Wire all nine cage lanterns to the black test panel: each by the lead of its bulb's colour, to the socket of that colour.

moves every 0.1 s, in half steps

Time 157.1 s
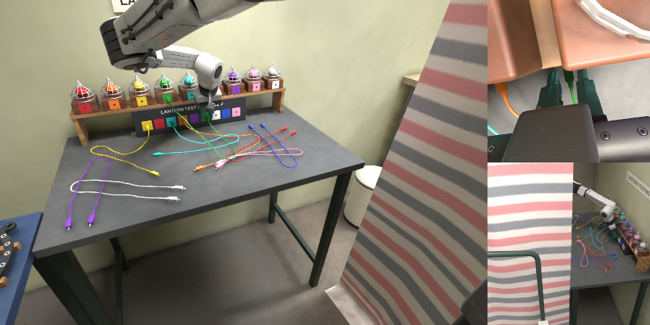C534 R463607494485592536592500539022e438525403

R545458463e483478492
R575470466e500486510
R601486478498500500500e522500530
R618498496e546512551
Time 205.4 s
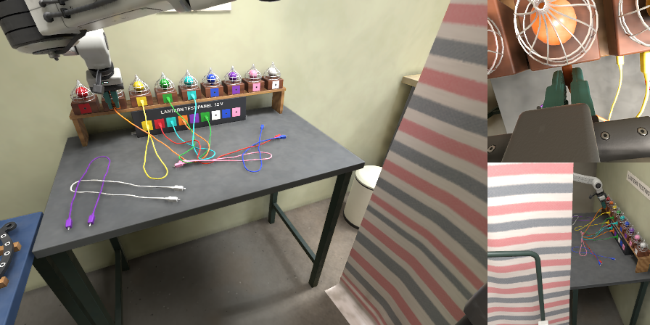C534 R388586464486593534592500538011e419510368

hold
R493498515
hold
R495498513
R498498508
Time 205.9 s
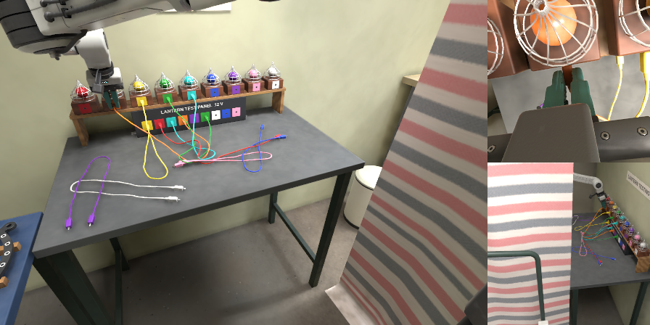C534 R388585464486593534592500538011e419510368

R500498500507498504511
hold
R500498500
hold
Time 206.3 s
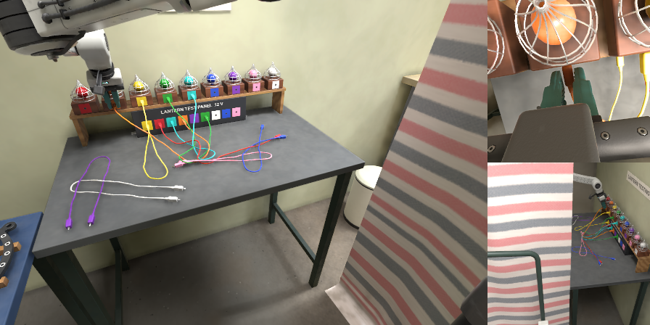C534 R388585464485592536592500539019e419510366

R502500500500500500500
hold
hold
hold
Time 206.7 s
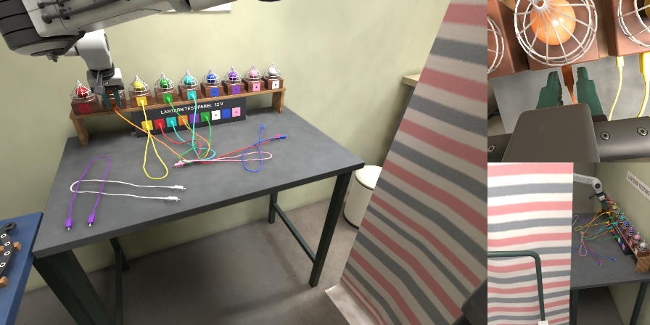C534 R388585464485592536592500539022e419511366

R504484491
R512470482
R525460465500494500500e488462454
R540462450500488500500
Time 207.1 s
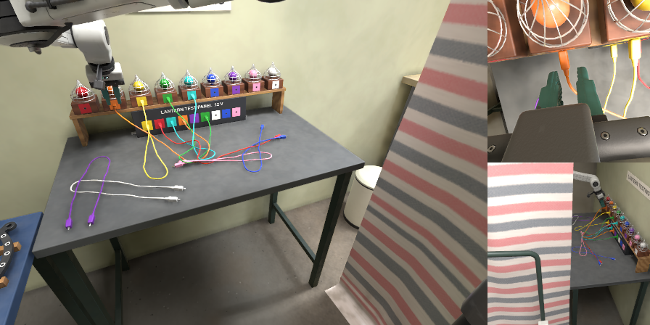C534 R392579459483592536591500542022e417506361

R558472433500474500500e494474429
R570484426498462500500e500494428
R578496430498452498500
R582508439498448498500
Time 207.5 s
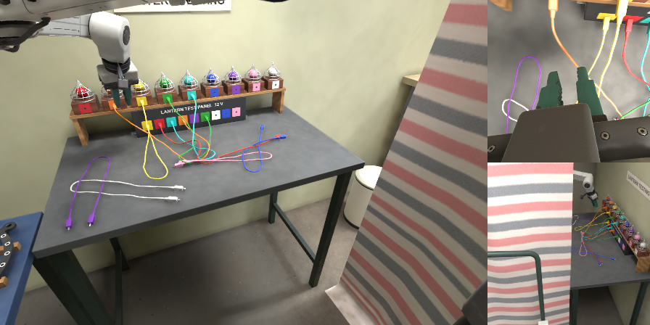C534 R407577444475592529575500566022e417503347

R583518451500446500500
R585526460500446500500
R585532468498444498500
R584534474498444498500e510548545
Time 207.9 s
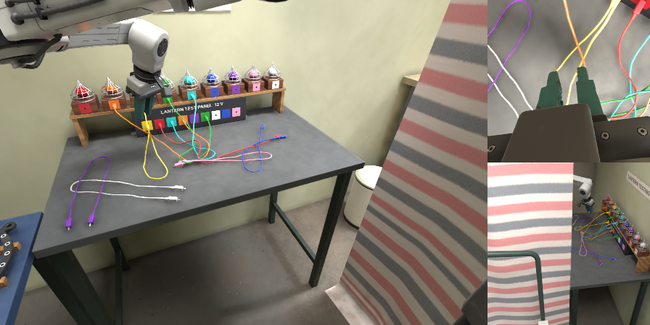C534 R425582436466592517543499590022e418510348

R585538478498444500500e512548556
R585542480498444500500e515548561
R584550482500446500500e522560556
R580556481500448500500e532572550
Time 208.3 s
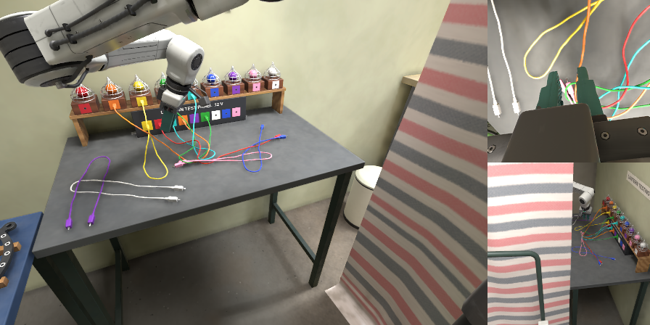C534 R443592432462592502504500600022e421521360

R571562484500452498500e536574539
R560564487500458498500
R548562488500468500500
R537554492500476500500
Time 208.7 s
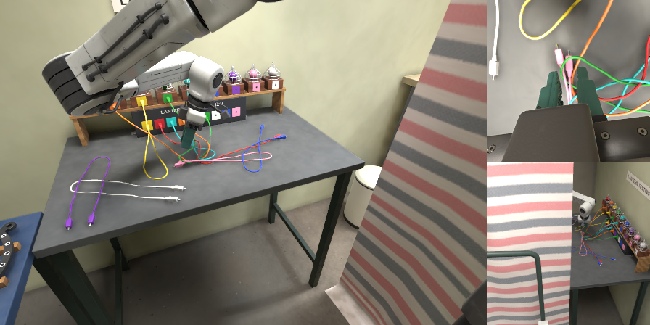C534 R455606429463593491476500597022e429536366

R524542495500486500500
R513532497500492500500
R506516499
hold
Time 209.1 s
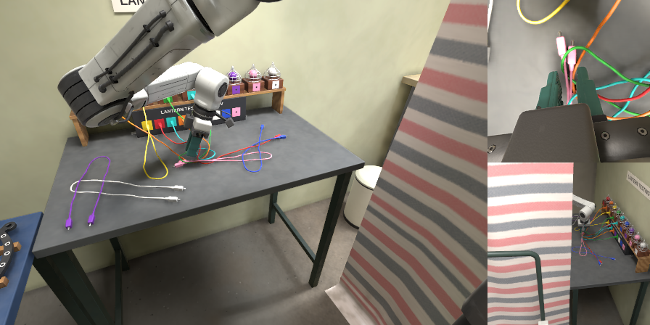C534 R457611429464593489471500596022e433542367

hold
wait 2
R507508497500504500500
R511518496500508500500
R513526499500510500500
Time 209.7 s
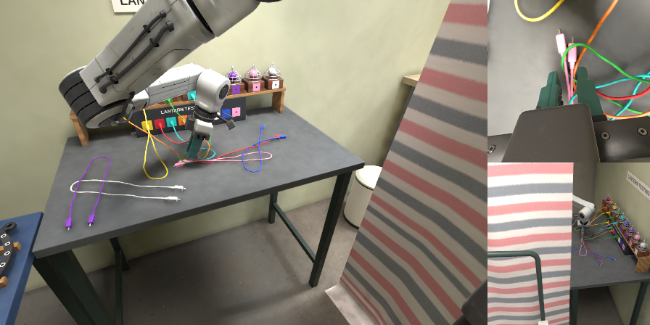C534 R459613428463593490474500596022e433542367

R508528500500510500500e503502505
R506522499
R502516498
hold
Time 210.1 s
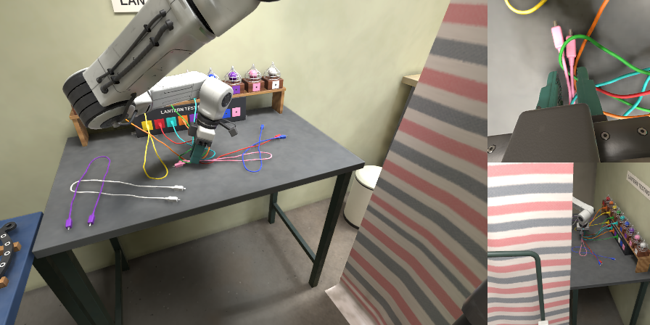C534 R460618428463593492478500598022e434543368

R500502500
hold
R500500500500500500478
hold
hold
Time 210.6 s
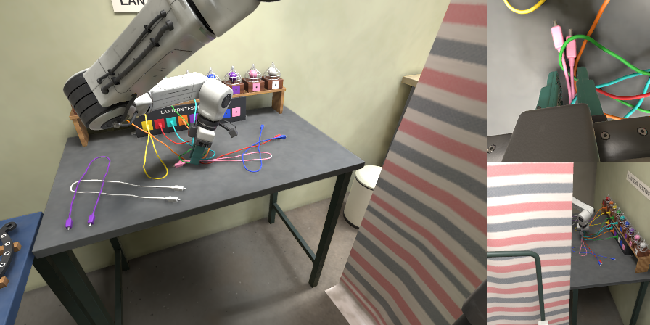C534 R460619428463593492478500598019e434543368

hold
hold
hold
hold
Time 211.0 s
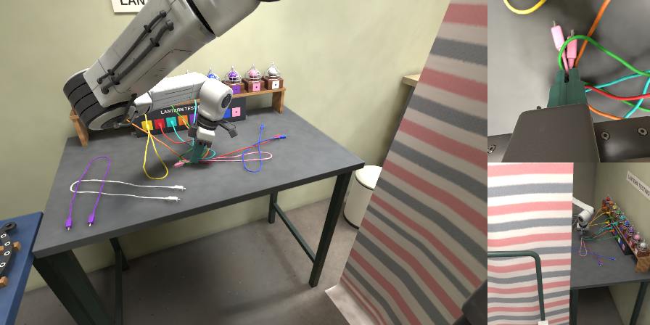C534 R460619428463593492478500598003e434543368

hold
hold
hold
R515490499500502500500
R529480498500506500500
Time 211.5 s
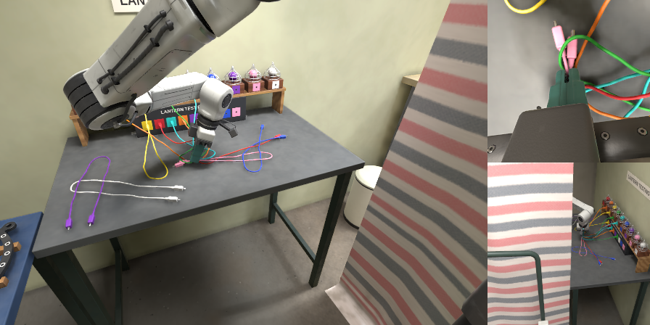C534 R461618428463593492478500598003e434543368

R536474496500508500500
R536474494498510500500
R538474488498510500500
R539476482500510500500e498494510
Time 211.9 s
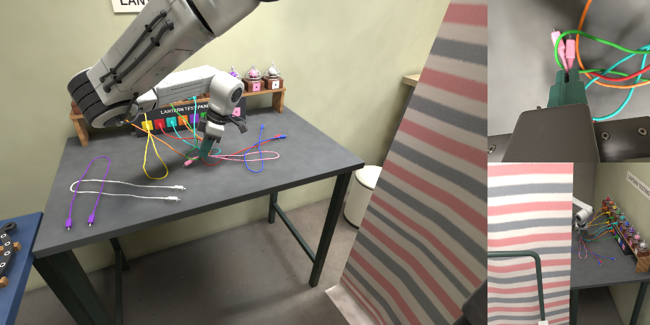C534 R469612427463593494485500599003e435543370

R534480475500510500500
R531482472500510500500
R525486471
R520490476
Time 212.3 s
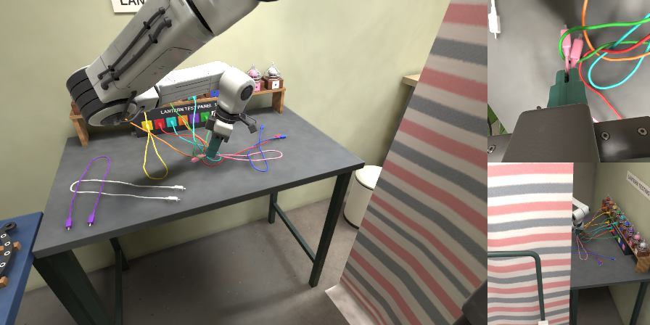C534 R475609421462593498491499600003e434543370

R511496486498500500500
R503498495
hold
hold
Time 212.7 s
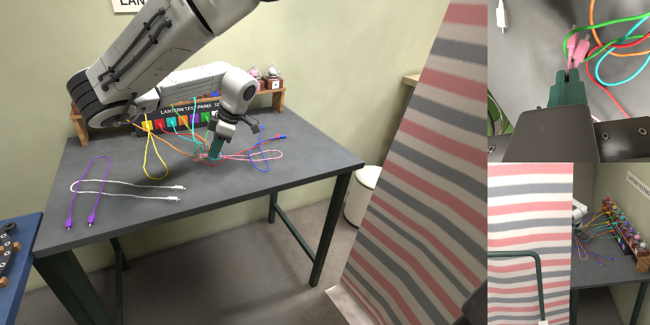C534 R477608419462593497491500600003e434543369

hold
R509496496500494500500
R519492490500486500500
R525490487500482500500
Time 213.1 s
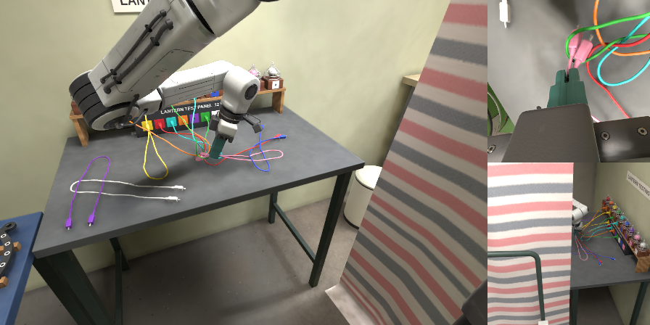C534 R478607419463593495487500599003e436545369

R526492485498480500500
R526498483498480500500
R524502483500482500500
R522504485500488500500e512514501
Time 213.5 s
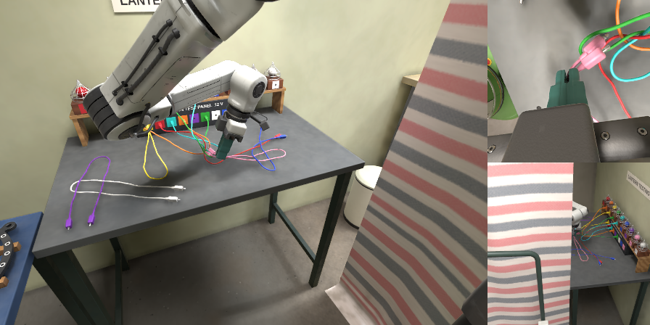C534 R484607415464593490473500596003e440550369

R518506486
hold
R505502495
R503500497
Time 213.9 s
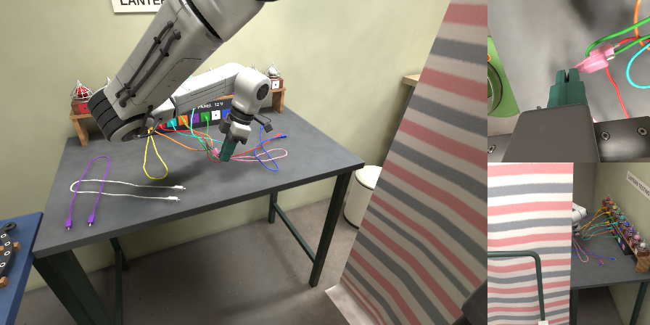C534 R486607414463593490471499596003e441551369

hold
hold
hold
hold
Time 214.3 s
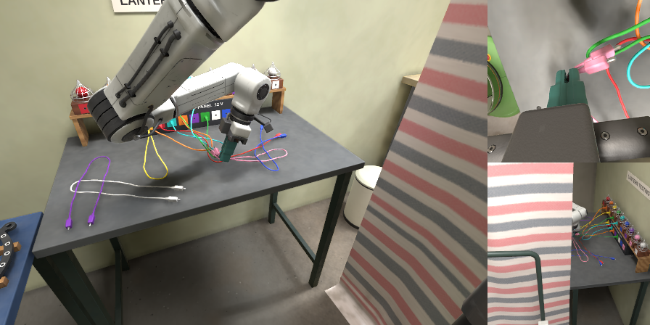C534 R486607414464593489471499596003e441551369

hold
R506494510498516498500
R509490523498532500500
R510486529500546500500
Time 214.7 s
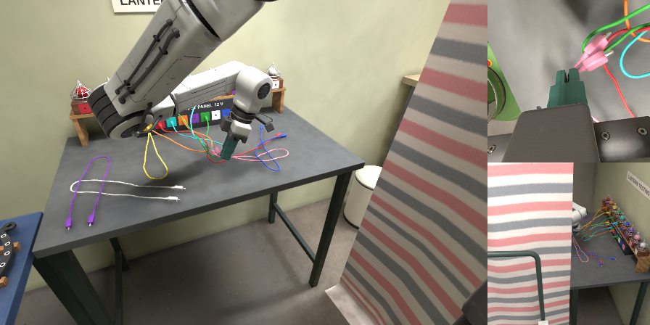C534 R487606416463593493482500598003e440550373

R509486531500554500500e477456546
R509484531500556500500e469434563
R509484531498556500500e472430561
R510484529498558498500e478440544
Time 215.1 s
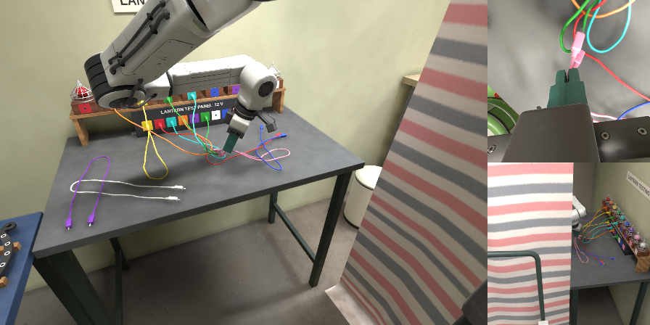C534 R489603423463592508522500597003e435538384

R512486527500558498500e482448533
R512484527500556500500e485450529
R514482528500556500500e486448527
R514480528500556500500e486454517
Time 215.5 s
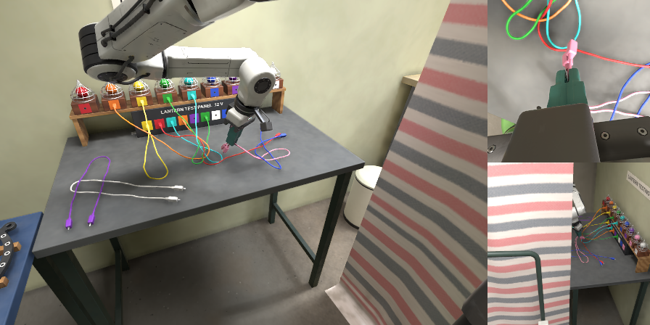C534 R491600429470593523561500579003e432526391

R516478528500550500500e489464512
R515478526500532500500
R510482521500514500500
R506490512
